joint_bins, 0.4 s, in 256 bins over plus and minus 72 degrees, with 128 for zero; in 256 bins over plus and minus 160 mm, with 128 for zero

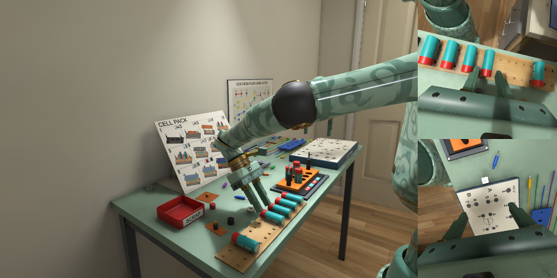R joints 89 65 -88 117 -129 104 116, 422 -302 154, 0 0 -100, 99 -12 0, 92. L joints 87 30 -109 63 148 -118 -117, 456 267 47, -57 6 -82, 12 99 -1, 36. Torso joints 327. Base. Camera 223 840 388, 57 -79 -22, -82 -57 -5

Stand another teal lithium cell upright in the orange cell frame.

128 128 128 128 128 128 128 212 124 126 127 123 124 133 123 83 128 128 128 128
